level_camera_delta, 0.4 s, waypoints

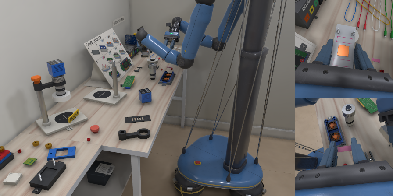R 123 492 1679, -34 64 -69, -90 0 44, 35. L -17 522 1754, 11 63 77, 99 0 -14, 52. Base. Camera 646, -1 45 89, 100 2 0

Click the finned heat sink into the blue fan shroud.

R500500500500500500497 L500500500500500500490 B498497636
